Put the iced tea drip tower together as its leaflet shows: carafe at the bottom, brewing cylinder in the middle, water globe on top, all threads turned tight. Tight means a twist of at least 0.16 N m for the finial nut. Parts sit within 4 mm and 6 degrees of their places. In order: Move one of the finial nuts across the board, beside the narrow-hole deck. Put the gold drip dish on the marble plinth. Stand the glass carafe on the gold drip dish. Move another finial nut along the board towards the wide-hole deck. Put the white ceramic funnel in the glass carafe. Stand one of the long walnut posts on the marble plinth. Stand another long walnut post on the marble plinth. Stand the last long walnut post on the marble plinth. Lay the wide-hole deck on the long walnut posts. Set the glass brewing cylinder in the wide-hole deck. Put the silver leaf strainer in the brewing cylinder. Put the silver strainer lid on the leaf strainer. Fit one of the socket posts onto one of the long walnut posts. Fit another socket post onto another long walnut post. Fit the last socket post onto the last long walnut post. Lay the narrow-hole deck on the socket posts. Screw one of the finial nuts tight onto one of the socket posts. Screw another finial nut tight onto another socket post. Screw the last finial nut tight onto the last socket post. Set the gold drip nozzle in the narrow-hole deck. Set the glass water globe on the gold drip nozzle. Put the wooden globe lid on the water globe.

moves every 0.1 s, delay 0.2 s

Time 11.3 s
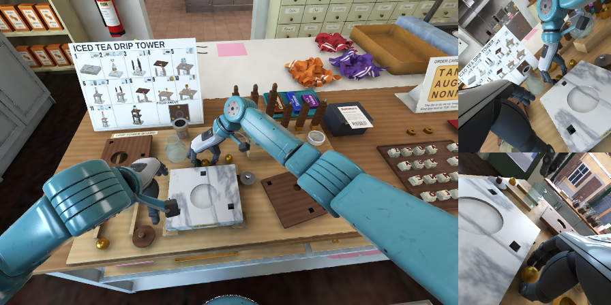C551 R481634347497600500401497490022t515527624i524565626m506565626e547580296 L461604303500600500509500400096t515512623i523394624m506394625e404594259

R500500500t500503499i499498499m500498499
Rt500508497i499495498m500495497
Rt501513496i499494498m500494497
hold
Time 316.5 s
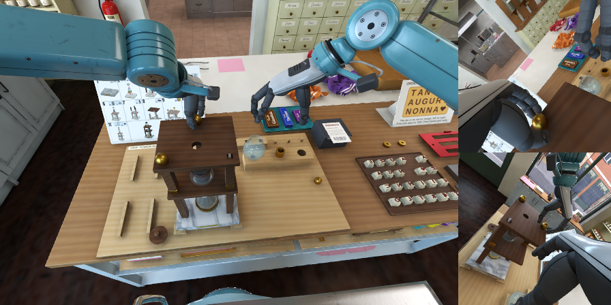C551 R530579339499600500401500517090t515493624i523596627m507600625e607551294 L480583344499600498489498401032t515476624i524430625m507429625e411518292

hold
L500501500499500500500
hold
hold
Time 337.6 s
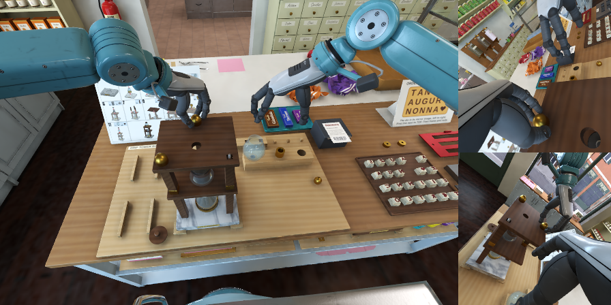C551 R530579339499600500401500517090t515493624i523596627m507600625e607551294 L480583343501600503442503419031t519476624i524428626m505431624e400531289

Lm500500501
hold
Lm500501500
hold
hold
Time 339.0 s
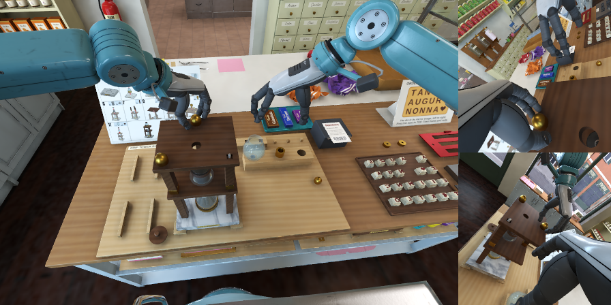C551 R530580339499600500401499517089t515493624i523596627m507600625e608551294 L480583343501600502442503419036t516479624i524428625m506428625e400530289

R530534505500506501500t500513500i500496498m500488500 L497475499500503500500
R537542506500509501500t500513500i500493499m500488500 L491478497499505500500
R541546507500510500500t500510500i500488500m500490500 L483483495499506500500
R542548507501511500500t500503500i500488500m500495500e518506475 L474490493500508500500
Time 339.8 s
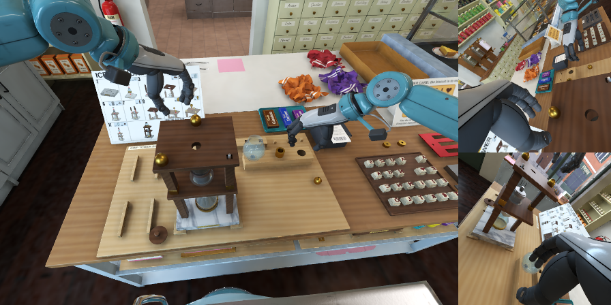C551 R559612344498600500408498540047t515516624i524579625m507576625e621559276 L467571340502600502429503430036t516479624i524428625m506428625e388529279

R539550506501511500500t500501500i500499500m500499500 L446515485499521501500
R535550506501510500500t500507500i500496500m500497500 L450515486499519501500e481511475
R530548505501509500500t500497501i500500501m500503501 L457513488499515501500e487506481
R521544504501507500500t500497500 L469509492499510501500
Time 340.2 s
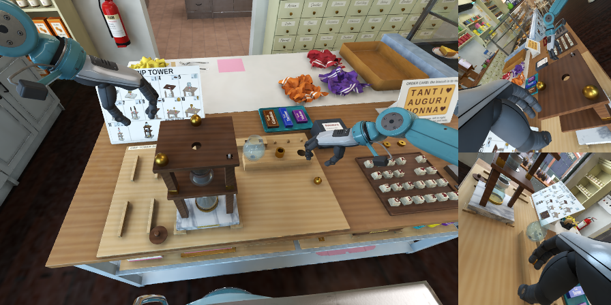C551 R578636347497600501418497556039t515521624i524576625m507574625e622565272 L443577333501600501410501456036t516479624i524428625m506428625e377535267

R513538502501505500500i500501500 L481507495499506501500
R506529501500503500500 L491504497
R503521500 L497501499
R501511500
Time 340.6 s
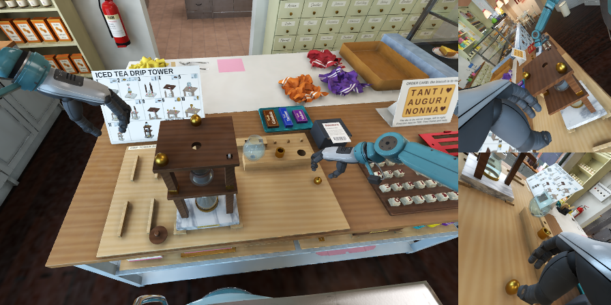C551 R584653348496600502422496563042t515518624i524575625m507576626e617574272 L433580330500600500406500466036t516479624i524428625m506428625e375537263

hold
hold
hold
hold
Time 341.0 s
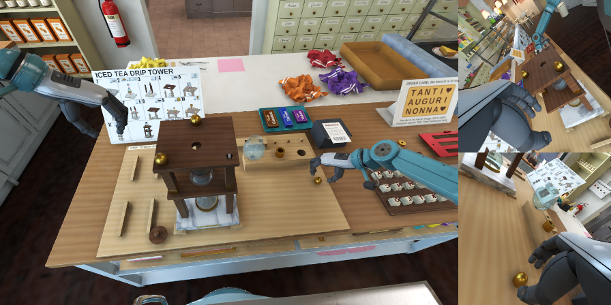C551 R584656348496600502422496563043t515518624i524576625m507576626e616575272 L433580330500600500406500466036t516479624i524428625m506428625e375537263

R500502500
R499505500
R499506500
R500506501
R500505500e499500502
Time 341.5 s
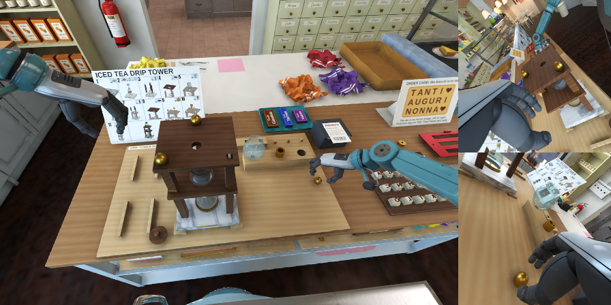C551 R584657348496600502422496563043t515518624i524576625m507576626e615576272 L433580330500600500406500465036t516479624i524428625m506428625e375537263

R500505500e499500502
R501505500e498501501
R500506500
R499506500 L500500500
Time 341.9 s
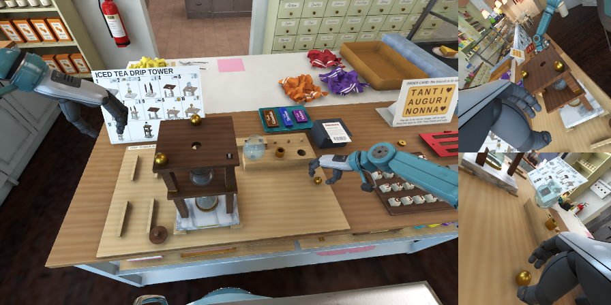C551 R584659348497600502422496563043t515518624i524576625m507576626e614577273 L433579330500600500406500465036t516479624i524428625m506428625e375537263

R500506500
R500506500
R500505500
R500505500
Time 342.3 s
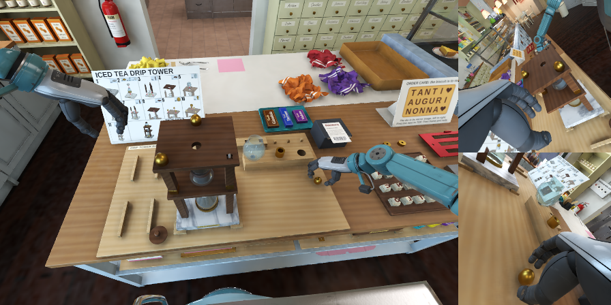C551 R584662348496600502422496563043t515518624i524576625m507576626e612578274 L433579330500600500406500465036t516479624i524428625m506428625e375537263

R500505500
R500504500
R500503500
R500500500
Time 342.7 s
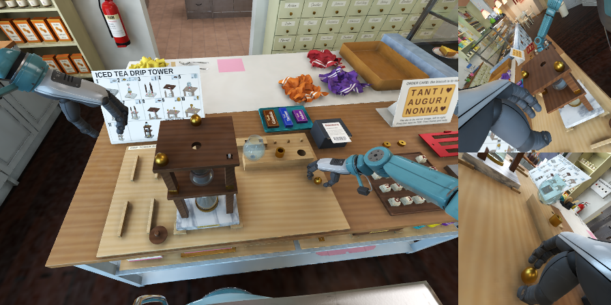C551 R584664348496600502422496563043t515518624i524576625m507576626e611580274 L433579330500600500406500465036t516479624i524428625m506428625e375537263

hold
hold
hold
hold
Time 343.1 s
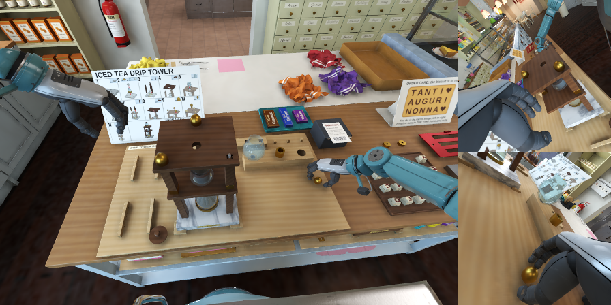C551 R584664348497600502422496563043t515518624i524576625m507576626e611579274 L433579330500600500406500465036t516479624i524428625m506428625e375537263

hold
Rt500504500i500496500m500495500
Rt500510500i500490500m500489500
Rt500512500i500488500m500487500
Rt500511500i500489500m500492500
Rt500503500i500494500m500494500
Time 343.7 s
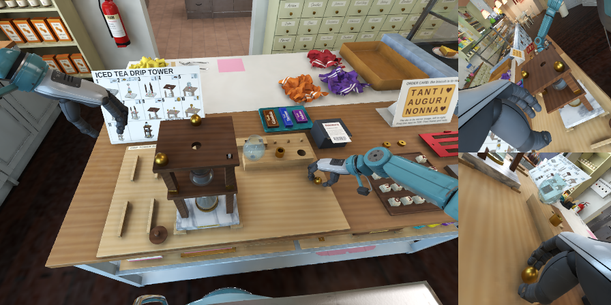C551 R584664348497600502422496563026t515526624i524567626m507566626e611580274 L433579330500600500406500465036t516479624i524428625m506428625e375537263

R500500500t500500499i500499500m500498499
R500500500t500505498i499498499m500496498
Rt501512497i499496498m499495497
Rt501513497m499494498
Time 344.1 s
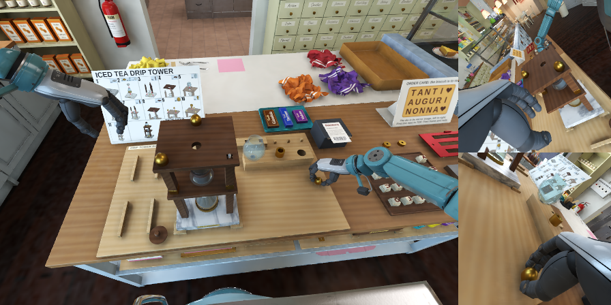C551 R584664348497600502422496563021t515527624i524563626m507563626e611579274 L433579330500600500406500465036t516479624i524428625m506428625e375537263

Rt501513497i499495499m500493498
Ri499494499
hold
hold
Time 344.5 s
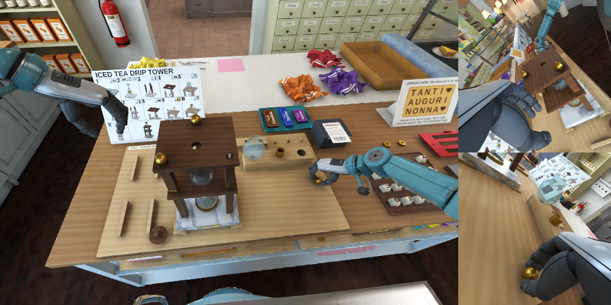C551 R584664348497600502422496563019t515529624i523562626m507563626e611579274 L433579330500600500406500465036t516479624i524428625m506428625e375537263

R500492500
R499482500500499500500
R498472499500496500500
R495464498500493500500
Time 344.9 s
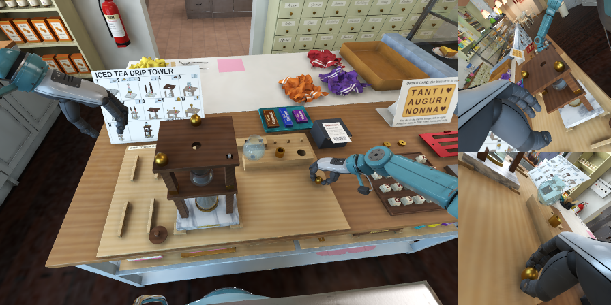C551 R584660348497600502422496562019t515529624i523562626m507563626e613577273 L433579330500600500406500465036t516479624i524428625m506428625e375537263

R490458496500490500500
R485456494500489500500
R480457492500487500500
R476457491500486500500
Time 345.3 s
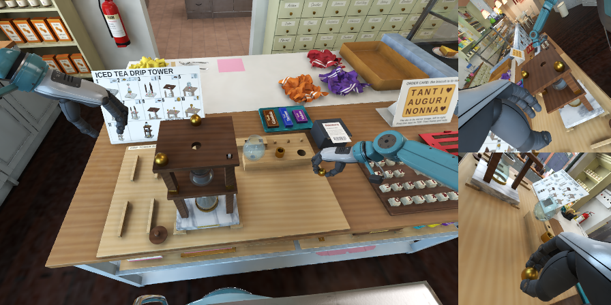C551 R580643346497600502414496552019t515529624i523562626m507563626e619569272 L433579330500600500406500465036t516479624i524428625m506428625e375537263

R471458490499485501500e504484506
R467459488499484501500
R462460486499482501500
R459461485500481500500
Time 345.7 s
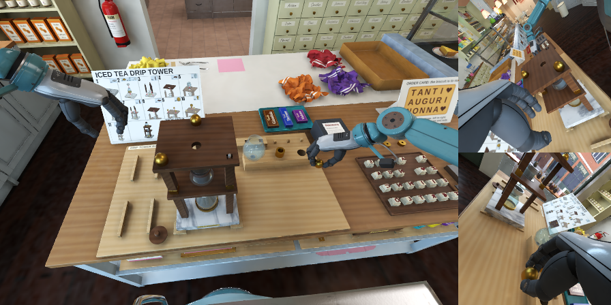C551 R568625342496600501405496532019t515529624i523562626m507563626e622562273 L433579330500600500406500465036t516479624i524428625m506428625e375537263

R456461484500480500500
R455461484499480501500
R455461484499480501500
R455461484500480500500e479493527
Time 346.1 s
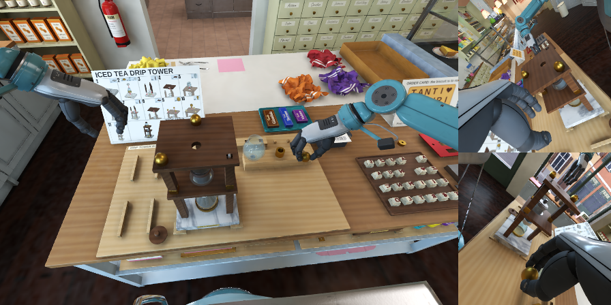C551 R547606334496600500400496499019t515529624i523562626m507563626e618560280 L433579330500600500406500465036t516479624i524428625m506428625e375537263

R454461483500480500500e475491529
R455461483499481500500e471491530
R455461483499481501500e467491530
R455462484500482501500e463489529
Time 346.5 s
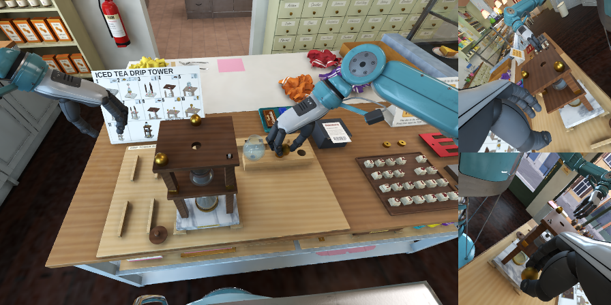C551 R530592328497600499404497474019t515529624i523562626m507563626e607557293 L433579330500600500406500465036t516479624i524428625m506428625e375537263

R457466484500484500500e462487526
R460471485500487500500
R465479487500490500500
R471487489500492500500
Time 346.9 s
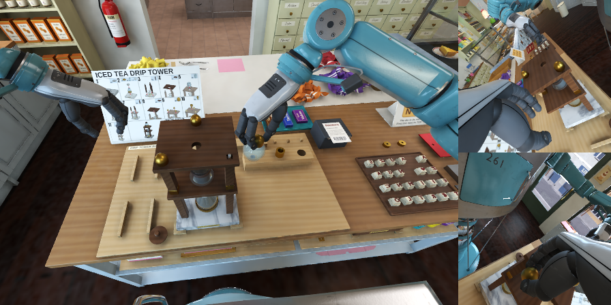C551 R512577321497600498413497452019t515529624i523562626m507563626e591552304 L433579330500600500406500465036t516479624i524428625m506428625e375537263

R478498492499494500500
R484507494500496501500
R491514497500497501500
R497514499
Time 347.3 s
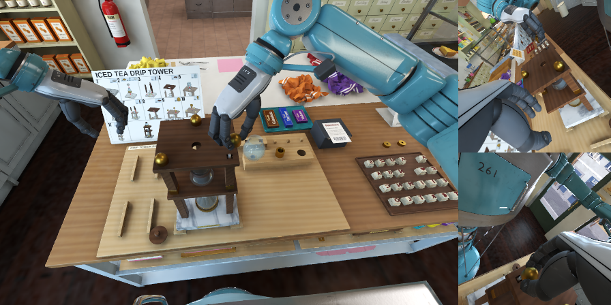C551 R502575317497600498418496443019t515529624i523562626m507563626e582551308 L433580330500600500406500465036t516479624i524428625m506428625e375537263

R499509500
hold
hold
hold
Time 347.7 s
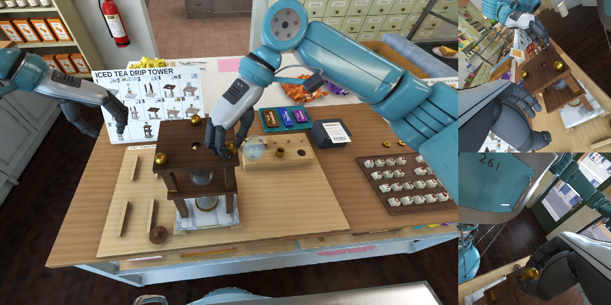C551 R501579317497600497418496442019t515529624i523562626m507563626e581554307 L433579330500600500406500465036t516479624i524428625m506428625e375537263

R501500500
R501502500
R500503499
R499504500
R500504500
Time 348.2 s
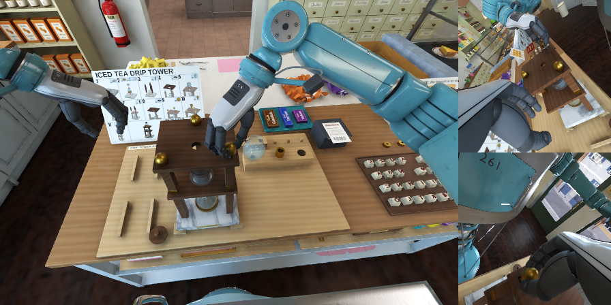C551 R501580317497600497418496442019t515529624i523562626m507563626e582554307 L433579330500600500406500465036t516479624i524428625m506428625e375537263

R500503500
R500502500
R500503500
R500503500
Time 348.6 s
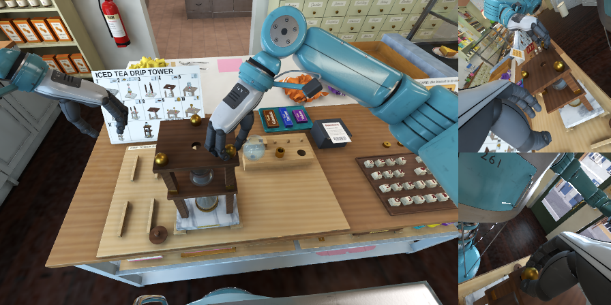C551 R501582317497600498418496442019t515529624i523562626m507563626e582555307 L433579330500600500406500465036t516479624i524428625m506428625e375537263

R500503500
R500503500
R500503500
R500502500
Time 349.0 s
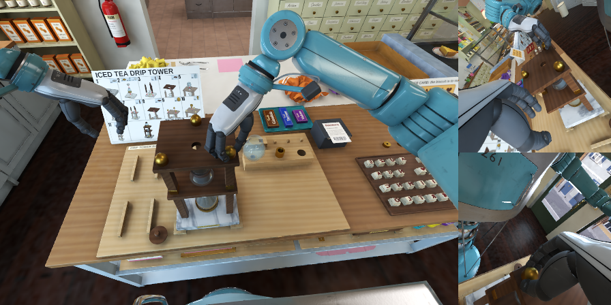C551 R501583317497600497418496442019t515529624i523562626m507563626e582556307 L433579330500600500406500465036t516479624i524428625m506428625e375537263

R500502500
R500500500
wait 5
R500500500500506500500
R500500500500515500500
R500500500500523500500
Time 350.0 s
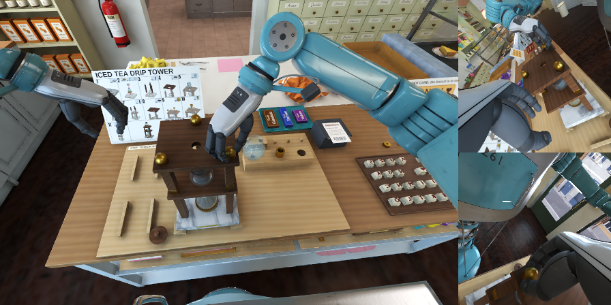C551 R501583317497600498418496443019t515529624i523562626m507563626e582556307 L433579330500600500406500465036t516479624i524428625m506428625e375537263

R500500500500530500500
R500501500500538500500
R500501500500545500500
R500501499500548500500
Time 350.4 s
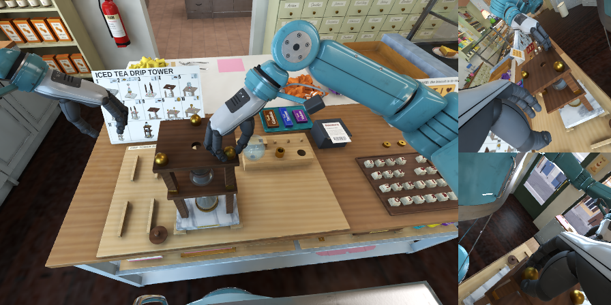C551 R501583317497600499403497478019t515529624i524562626m507563626e591556303 L433579330500600500406500465036t516479624i524428625m506428625e375537263

R500501499500549500500
R500501500500549500500
R500501501500549500500
R500501501500549500500
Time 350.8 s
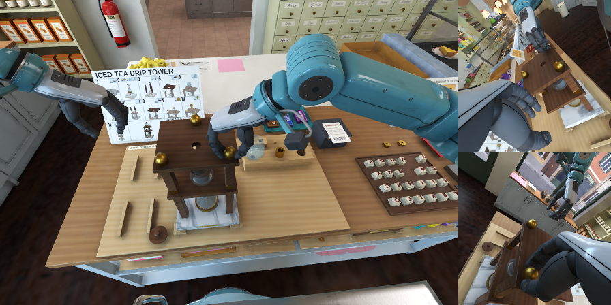C551 R501583317497600502411497546018t515529624i524562626m507563626e593555302 L433579330500600500406500465036t516479624i524428625m506428625e375537263

R499501500500549500500
R499501500500549500500e454488516
R500501500500546500500t501509498i500497499m499494498e456470515
R501500500500529499500t500503499i500499499m500498499e473471510
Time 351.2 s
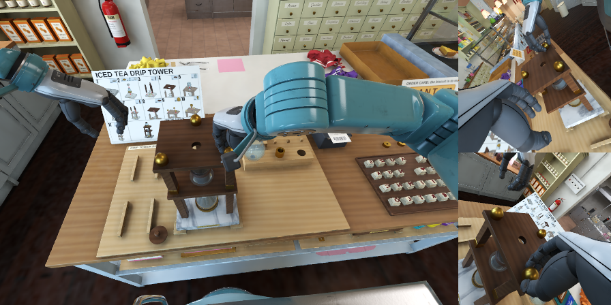C551 R500583317498600503463496593018t515529624i523562626m507563626e578553308 L433579330500600500406500465036t516479624i524428625m506428625e375537263

R501500499498507499500t500499500i500501500m500501500e494482503
R501500499498480499500t500499500i500501500m500501500
R502500499499458499500t500498500i500502500m500502500
R502500500500448500500t500498500i500502500m500502500
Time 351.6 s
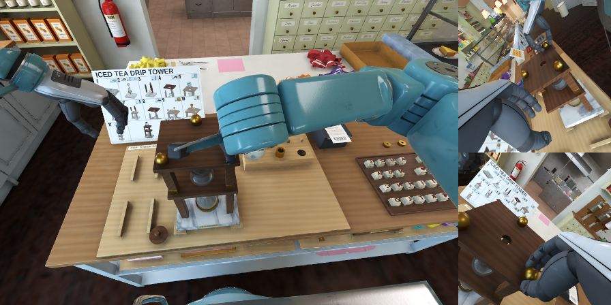C551 R501583317499600502491498600021t515527624i524563626m507564626e576545310 L433580330500600500406500465036t516479624i524428625m506428625e375537263

R501500500500446500500t500495500i499506500m500507500e548499483
R500500500500447501500t500497500i499506499m500505499
R500499501500449501500
R501499502500450501500i500501500
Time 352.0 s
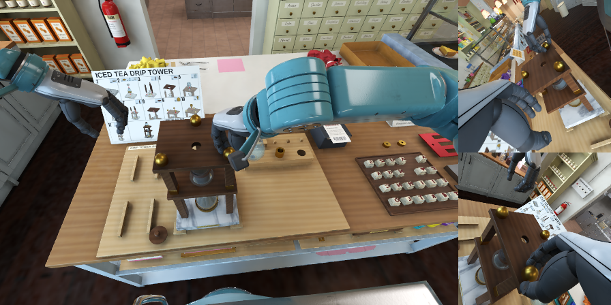C551 R501583316499600501420499560031t515523624i523569625m507570626e594544304 L433579330500600500406500465036t516479624i524428625m506428625e375537263

R500499502499451501500
R499499502499450501500
R499500502500448501500
R499500501500446501500
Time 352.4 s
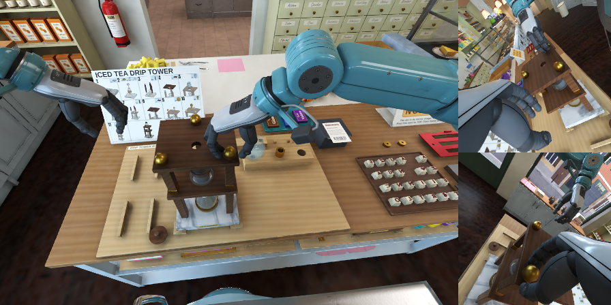C551 R501583317498600500400498501033t515523624i523571625m507571625e594546304 L433579330500600500406500465036t516479624i524428625m506428625e375537263

R499500500500446500500
R499500500500446500500t500504500i501495500m500495500
R499500501500446500500e449493511
R499499501501459499500t500504500i500495500m500495500
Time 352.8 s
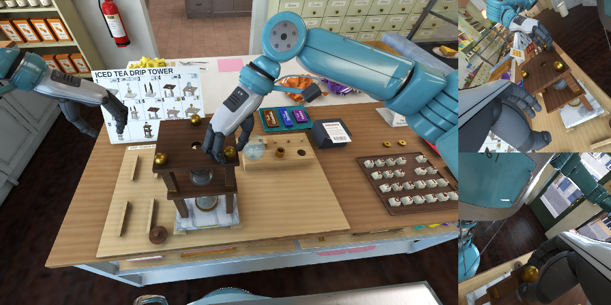C551 R501583317498600498429497430032t515523624i523570625m507571625e577549309 L433579330500600500406500465036t516479624i524428625m506428625e375537263

R500500500501480499500t500504500i500496500m500496500
R501501500501508499500
R502501500501535499500m500499499
R502500500500550499500t501507498i499496498m499498498e549503490
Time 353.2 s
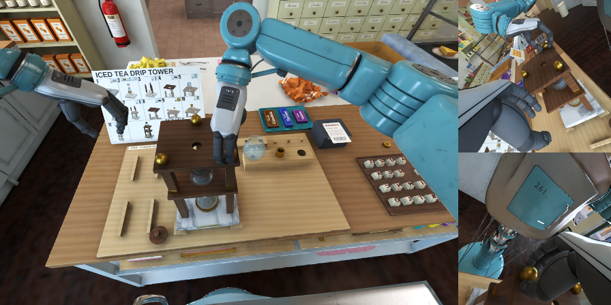C551 R501583317499600497467497406022t515528624i524565626m507564625e569548311 L433580330500600500406500465036t516479624i524428625m506428625e375537263

R502500500500554500500t502511497i499494498m499495498
R501500499500555500500i499495498
R500500499500555501500t502511497i499494498m500493498
R500499499500553501500i499494499
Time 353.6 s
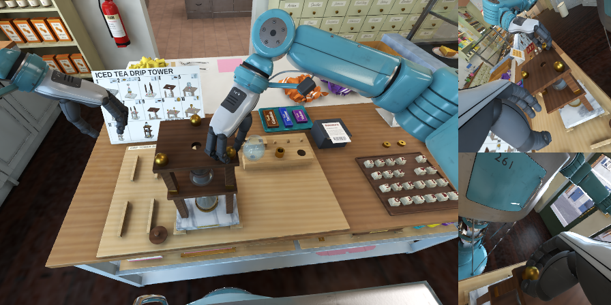C551 R501584317499600499414499450019t514530624i524563625m506565625e588548306 L433580330500600500406500465036t516479624i524428625m506428625e375537263

R500499499500550501500
R500500499500548501500
R500500499500549500500
R499500499500550500500
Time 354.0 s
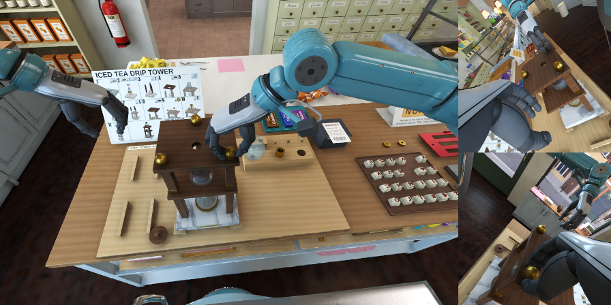C551 R501584317498600500403498523019t514530624i524563625m506564625e597544302 L433580330500600500406500465036t516479624i524428625m506428625e375537263

R499500500501552500500
R499499500501553500500
R499499499501554500500e447495517
R499499499501550499500t502509497e449482515
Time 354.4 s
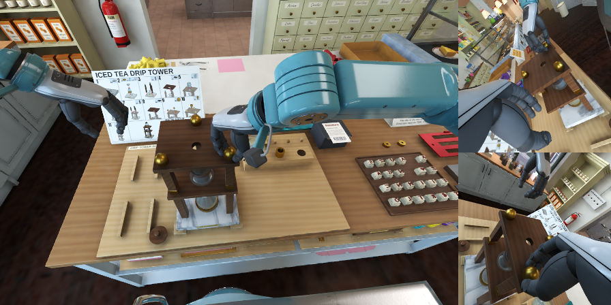C551 R501584317499600501445498583019t515530624i524563625m507564625e586544307 L433580330500600500406500465036t516479624i524428625m506428625e375537263

R500499500501530499500
R500499500501511499500t502509498i499495499e489490503
Rt502508499i499496499m500495499
Rt502507499i499497499m500496499
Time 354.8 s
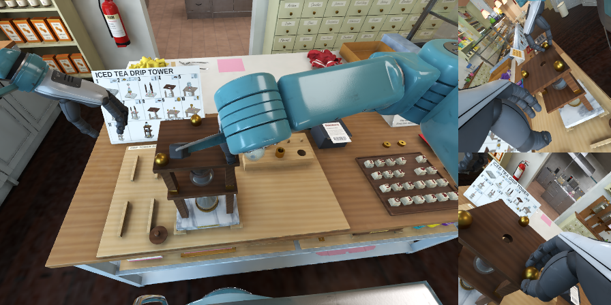C551 R501584317499600503498497600019t515529624i524562625m506564625e572539311 L433579330500600500406500465036t516479624i524428625m506428625e375537263

hold
Rt501505499i499498499m500497499
R500500500500499500500t500501500i500499500m500499500
R500500500500494500500t500499500i501500500m500501500e507493499
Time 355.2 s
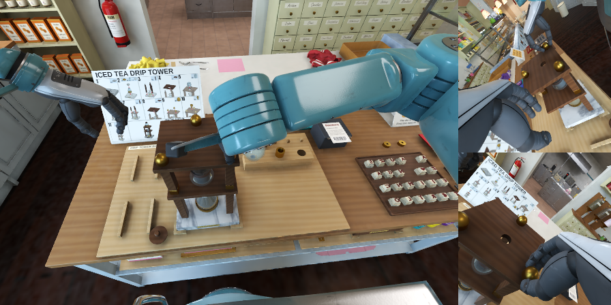C551 R501583317500600503498497600020t515529624i524563625m507564625e572538311 L433579330500600500406500465036t516479624i524428625m506428625e375537263

R501500500499475500500t500499500i500501500m500501500
R501500500499456500500t500498500i500502500m500502500
R502500500500448500500t500498500i500503500m500503500e552502484
R502500500500447501500t500496500i500506500m500505500
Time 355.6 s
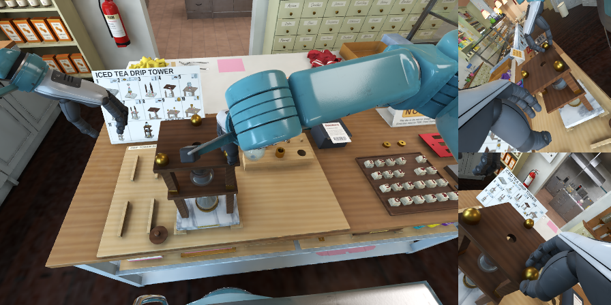C551 R501584317500600502465498594023t515527624i524565626m507566626e582537309 L433580330500600500406500465036t516479624i524428625m506428625e375537263

R501499500500450501500t500497500i499506500
R500499501500453501500i499503500
R500500501500454501500
R500500502499455501500
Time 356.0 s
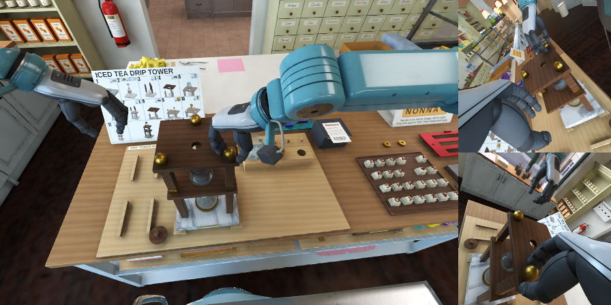C551 R501583317499600501411499545032t515524624i524571626m507570626e596538303 L433579330500600500406500465036t516479624i524428625m506428625e375537263

R500500502499454501500
R499500502500450501500
R499500501500447500500
R499500500500446500500
